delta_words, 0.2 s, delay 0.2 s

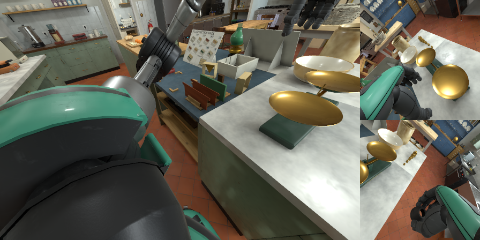R 475 89 24, 0 100 1, 84 -1 55, 31, tips 15 22 124, 21 67 125, 4 69 125, -12 62 122, -28 64 109. L 261 59 330, 1 100 0, -92 1 -39, 68, tips 15 -5 124, 21 -88 126, 4 -88 126, -13 -89 122, -28 -91 109. Base. Head 55 40. Camera 462, -7 69 72, 99 10 0

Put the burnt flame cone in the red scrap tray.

R away 2 tipaway 0 close 15t501519495i500489497m500492497l500500500 L down 1 away 2 tipaway 0 close 1t500500500i500500500m500500500r500500500l500500500 B516606513
